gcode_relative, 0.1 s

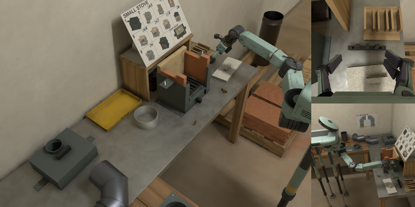R 851 -385 112, 49 2 -87, 1 -100 -1, 108. Base. Camera 81 1020 1266, 48 -52 -71, -76 -65 -4

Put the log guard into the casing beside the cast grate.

G91 G1 X8.3 Y-3.3 Z-3.1
